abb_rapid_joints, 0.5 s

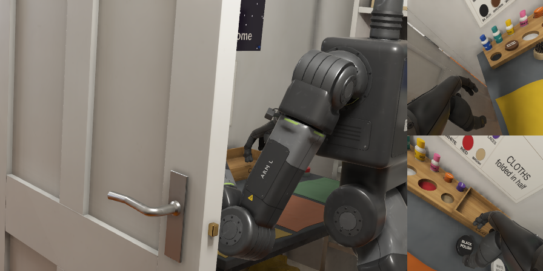R joints 30 63 -42 113 35 -66 54, 456 -337 74, 1 0 -100, 99 -15 1, 72, tips 15 3 124, 24 91 126, 6 90 126, -10 40 66, -21 39 59. L joints 12 18 -10 127 9 -98 22, 417 220 102, 0 0 -100, -100 -7 0, 57, tips 15 -11 124, 24 -83 125, 6 -83 126, -10 -40 66, -21 -39 60. Torso joints 350. Base. Camera -520 1343 537, 57 -80 -20, -80 -59 8
T_ROB_R: MoveAbsJ [29.5,63.3,-42.4,112.9,35.2,-65.9,53.7], vmax, fine, tool0;
T_ROB_R: g_MoveTo 72.3;
T_ROB_R: Set_thumb [15.0,3.1,124.5];
T_ROB_R: Set_index [23.7,90.6,125.5];
T_ROB_R: Set_middle [6.4,90.2,125.7];
T_ROB_R: Set_ring [-9.6,39.9,66.0];
T_ROB_R: Set_little [-21.1,39.4,59.3];
T_ROB_L: MoveAbsJ [11.9,18.3,-10.1,126.5,9.5,-98.0,21.9], vmax, fine, tool0;
T_ROB_L: g_MoveTo 56.9;
T_ROB_L: Set_thumb [15.2,-10.8,124.5];
T_ROB_L: Set_index [23.7,-82.7,125.4];
T_ROB_L: Set_middle [6.4,-82.7,125.5];
T_ROB_L: Set_ring [-9.7,-40.0,66.4];
T_ROB_L: Set_little [-21.3,-38.8,59.9];
Set_torso [349.6];
Set_base [0.0,0.0,0.0];

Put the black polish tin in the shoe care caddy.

T_ROB_R: MoveAbsJ [24.7,61.9,-43.6,109.6,30.5,-60.2,55.3], vmax, fine, tool0;
T_ROB_R: g_MoveTo 72.4;
T_ROB_R: Set_thumb [15.1,3.1,124.5];
T_ROB_R: Set_index [23.6,90.7,125.5];
T_ROB_R: Set_middle [6.3,90.4,125.7];
T_ROB_R: Set_ring [-9.6,39.8,66.0];
T_ROB_R: Set_little [-20.9,39.4,59.3];
T_ROB_L: MoveAbsJ [11.9,18.3,-10.2,126.5,9.4,-98.1,21.9], vmax, fine, tool0;
T_ROB_L: Set_thumb [15.4,-10.9,124.5];
T_ROB_L: Set_index [23.7,-82.9,125.4];
T_ROB_L: Set_middle [6.3,-83.1,126.0];
T_ROB_L: Set_little [-21.5,-38.9,59.6];
